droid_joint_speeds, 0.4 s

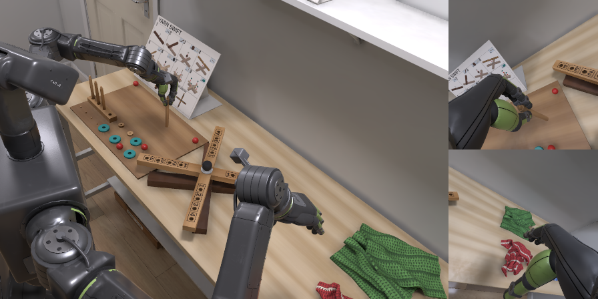R joints 86 66 -50 113 -104 97 -140, 459 -315 366, 0 0 -100, 100 0 0, 96, tips 15 -12 123, 21 106 124, 4 106 125, -13 107 122, -28 104 102. L joints 104 77 -99 121 60 -80 71, 458 367 231, 0 1 -100, -91 -42 0, 2, tips 15 -37 124, 24 -52 126, 6 -56 125, -10 -42 56, -22 -41 51. Torso joints 435. Base. Camera 74 -659 1023, 39 63 -67, 89 -45 9

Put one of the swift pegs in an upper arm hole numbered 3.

[0.01, 0.00, 0.00, 0.00, 0.00, 0.01, 0.00, 0.00, 0.000, 0.000, 0.000, 0.000, 0.000, 0.000, 0.000, 0.000, 0.000, 0.000, 0.000, 0.000, 0.000, 0.000, 0.000, 0.01, -0.67, -0.08, -0.28, 0.05, 0.13, 0.08, 1.00, 0.000, 0.000, 0.000, 0.000, 0.000, 0.000, 0.000, 0.000, 0.000, 0.000, 0.000, 0.000, 0.000, 0.000, 0.000, -0.002, 0.000, 0.000, 0.000]
